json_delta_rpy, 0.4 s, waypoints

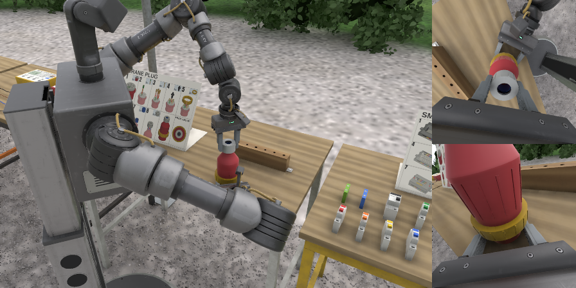R 451 -1 876, 16 91 -38, 99 -17 0, 69. L 453 11 1036, 0 0 -100, -100 -4 0, 49. Base. Camera 67 -942 1684, 29 80 -53, 94 -34 0

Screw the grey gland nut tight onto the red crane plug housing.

{"right": {"position": {"x": -0.2, "y": -0.1, "z": 0.9}, "rotation": {"roll": 0.2, "pitch": 0.0, "yaw": 0.1}, "grip": 0.56}, "left": {"position": {"x": 0.3, "y": -0.6, "z": 0.7}, "rotation": {"roll": -0.2, "pitch": -0.3, "yaw": -52.3}, "grip": 0.41}, "base": {"forward": 0.2, "left": 0.0, "turn_left": 0.0}}
